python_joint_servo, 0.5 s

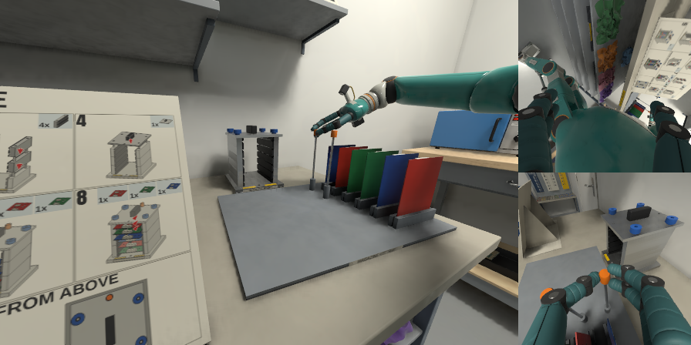R joints 5 81 21 61 131 -83 15, 424 -593 204, 61 62 -50, 71 -70 0, 9, tips 0 -14 145, 12 12 146, -12 12 146. L joints -53 30 52 131 -61 87 -59, 94 362 85, 40 -71 -58, 61 -27 75, 126, tips 0 75 145, 12 -74 147, -12 -74 147. Torso joints 478. Base. Head -46 16. Camera 173 -67 229, 67 -69 -28, -72 -70 0
right.servo_j([0.087, 1.409, 0.374, 1.068, 2.293, -1.455, 0.267])
right.gripper.move(0.009)
right.move_thumb(0.000, -0.014, 0.145)
right.move_index(0.012, 0.012, 0.146)
right.move_middle(-0.012, 0.012, 0.146)
left.servo_j([-0.925, 0.528, 0.911, 2.294, -1.057, 1.515, -1.031])
left.gripper.move(0.126)
left.move_thumb(0.000, 0.075, 0.145)
left.move_index(0.012, -0.074, 0.147)
left.move_middle(-0.012, -0.074, 0.147)
torso.move(0.478)
base.move(0.000, 0.000, 0.000)
head.move(-0.801, 0.280)

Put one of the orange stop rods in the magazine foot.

right.servo_j([0.100, 1.466, 0.390, 1.060, 2.318, -1.481, 0.315])
right.gripper.move(0.000)
right.move_thumb(0.000, 0.007, 0.135)
right.move_index(0.012, -0.004, 0.139)
right.move_middle(-0.012, -0.002, 0.140)
left.servo_j([-0.924, 0.529, 0.909, 2.293, -1.059, 1.516, -1.030])
